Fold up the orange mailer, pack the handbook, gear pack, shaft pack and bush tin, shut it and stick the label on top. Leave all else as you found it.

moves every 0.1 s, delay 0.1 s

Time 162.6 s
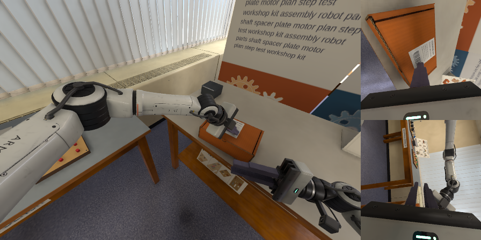C544 R542596296406506534505405530020e613587198 L563606339565572523551436557000e449540302 E500544

hold
hold
R500486500 L496483496
R500473500 L492463491500500500540
R499480499 L488454485500500500540e483467500
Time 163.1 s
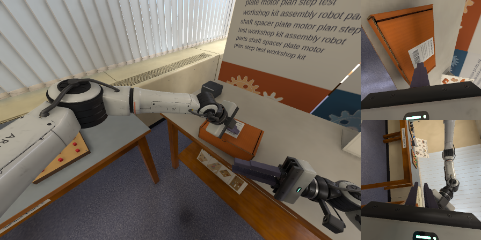C544 R542592295406507534504405531020e614586198 L562601338565572523551436557000e448538302 E500544

L485458480499500500540e480466498
L484459479499500500540
L484462480500500500535
L490477487
L497493496
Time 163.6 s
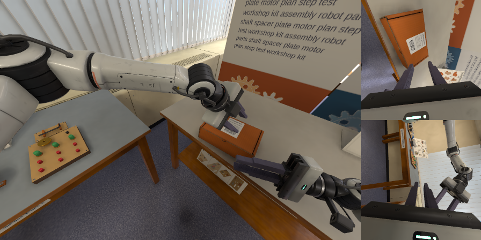C544 R542589296406507534504405530020e615585198 L554579328566572524551435557050e437521301 E500544

L500500500
hold
hold
hold
R501500500
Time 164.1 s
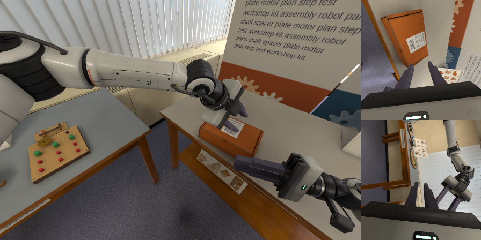C544 R542589296406506534505405530020e615585198 L554578327565572523551436557050e436520301 E500544

hold
R501500500
hold
hold
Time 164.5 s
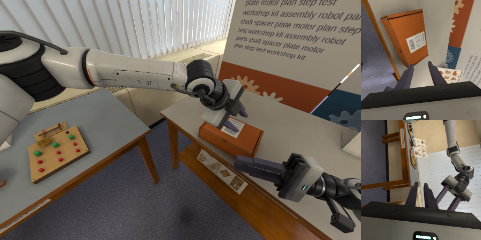C544 R542589296406506534505405530020e615585198 L554578327565572523551436557050e436520301 E500544

hold
hold
hold
hold
hold
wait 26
done
